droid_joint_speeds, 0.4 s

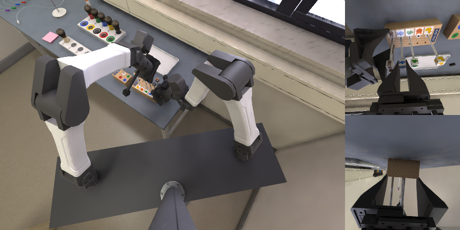R joints 36 37 135 -55 80 -5, 424 -4 45, 60 65 -45, -74 68 0, 69. L joints 35 33 86 35 87 -7, 449 27 134, 33 -29 -90, 67 75 0, 15. Camera 11 -10 741, 38 -6 -92, -17 -99 0

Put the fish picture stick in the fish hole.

[0.00, 0.00, 0.00, 0.00, 0.00, 0.00, 0.21, 0.00, 0.00, -0.01, 0.01, 0.00, 0.00, 0.70]
